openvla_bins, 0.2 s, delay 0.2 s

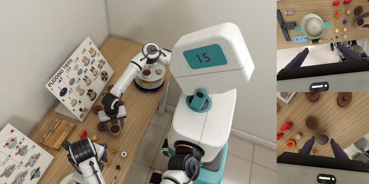R -126 194 1177, 0 60 80, 96 -23 17, 68. L -162 322 834, -1 60 80, 38 -74 55, 128. Base. Camera 1123, 1 -60 -80

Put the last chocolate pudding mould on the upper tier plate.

128 130 130 128 128 128 136 128 128 128 128 128 128 255 128 128 128
